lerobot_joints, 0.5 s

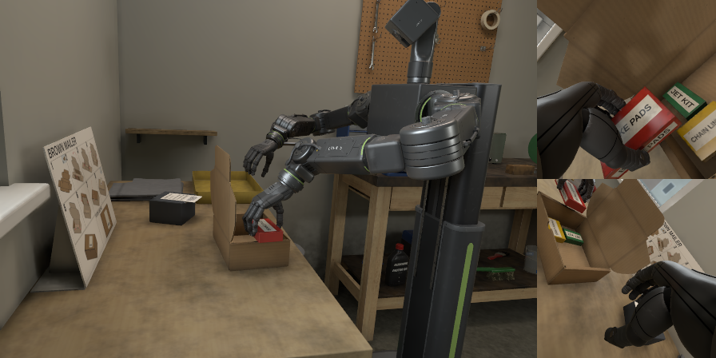R joints 32 74 -43 132 53 -43 17, 459 -204 966, 27 7 -96, 72 64 25, 49, tips 12 9 104, 18 70 106, 3 70 105, -11 70 102, -23 72 92. L joints 78 51 -97 118 39 -70 81, 511 167 908, 0 0 -100, -100 -5 0, 53, tips 13 -6 104, 18 -72 105, 3 -72 105, -11 -70 102, -22 -69 91. Torso joints 731. Base. Camera 700 1028 1221, -21 -95 -21, -98 21 5
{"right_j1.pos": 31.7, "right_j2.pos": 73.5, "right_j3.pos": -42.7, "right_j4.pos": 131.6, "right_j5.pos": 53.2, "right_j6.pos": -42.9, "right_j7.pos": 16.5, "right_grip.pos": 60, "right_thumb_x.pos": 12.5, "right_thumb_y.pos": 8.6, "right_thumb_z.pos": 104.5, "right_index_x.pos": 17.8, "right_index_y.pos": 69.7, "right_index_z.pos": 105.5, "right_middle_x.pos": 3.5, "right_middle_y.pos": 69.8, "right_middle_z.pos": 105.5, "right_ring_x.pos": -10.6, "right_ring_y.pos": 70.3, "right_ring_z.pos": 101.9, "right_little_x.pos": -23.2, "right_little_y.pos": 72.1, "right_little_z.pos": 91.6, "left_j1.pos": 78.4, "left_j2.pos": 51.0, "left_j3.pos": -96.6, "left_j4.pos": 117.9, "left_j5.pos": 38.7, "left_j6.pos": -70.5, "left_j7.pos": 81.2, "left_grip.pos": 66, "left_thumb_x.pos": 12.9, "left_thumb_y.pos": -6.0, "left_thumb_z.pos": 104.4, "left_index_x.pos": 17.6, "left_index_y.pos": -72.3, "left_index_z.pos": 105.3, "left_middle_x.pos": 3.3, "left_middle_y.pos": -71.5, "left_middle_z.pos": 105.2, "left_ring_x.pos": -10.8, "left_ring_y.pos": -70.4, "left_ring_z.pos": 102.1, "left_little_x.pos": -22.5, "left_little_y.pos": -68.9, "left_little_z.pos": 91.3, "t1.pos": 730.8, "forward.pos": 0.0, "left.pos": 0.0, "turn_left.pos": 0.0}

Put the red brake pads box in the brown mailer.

{"right_j1.pos": 31.6, "right_j2.pos": 73.7, "right_j3.pos": -42.7, "right_j4.pos": 131.9, "right_j5.pos": 52.9, "right_j6.pos": -42.8, "right_j7.pos": 16.8, "right_grip.pos": 60, "right_thumb_x.pos": 12.5, "right_thumb_y.pos": 8.6, "right_thumb_z.pos": 104.4, "right_index_x.pos": 17.5, "right_index_y.pos": 70.4, "right_index_z.pos": 105.0, "right_middle_x.pos": 3.5, "right_middle_y.pos": 69.4, "right_middle_z.pos": 105.2, "right_ring_x.pos": -10.5, "right_ring_y.pos": 69.6, "right_ring_z.pos": 102.4, "right_little_x.pos": -23.2, "right_little_y.pos": 71.3, "right_little_z.pos": 91.8, "left_j1.pos": 86.5, "left_j2.pos": 19.0, "left_j3.pos": -107.6, "left_j4.pos": 98.5, "left_j5.pos": 44.4, "left_j6.pos": -70.8, "left_j7.pos": 95.0, "left_grip.pos": 48, "left_thumb_x.pos": 11.8, "left_thumb_y.pos": -19.1, "left_thumb_z.pos": 103.4, "left_index_x.pos": 17.5, "left_index_y.pos": -65.7, "left_index_z.pos": 105.2, "left_middle_x.pos": 3.5, "left_middle_y.pos": -67.7, "left_middle_z.pos": 104.9, "left_ring_x.pos": -11.3, "left_ring_y.pos": -68.6, "left_ring_z.pos": 101.6, "left_little_x.pos": -21.9, "left_little_y.pos": -67.8, "left_little_z.pos": 91.4, "t1.pos": 731.0, "forward.pos": 0.2, "left.pos": 0.2, "turn_left.pos": 0.0}
